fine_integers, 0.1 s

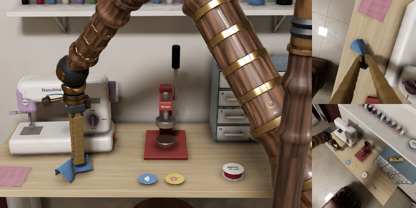R 671 634 72, 11 6 -99, 90 42 13, 3. Camera -528 343 771, 92 2 -39, 2 -100 -1
67084,63437,7236,16439,25933,1659,252

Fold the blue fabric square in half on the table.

67191,63500,6502,16718,26376,422,559
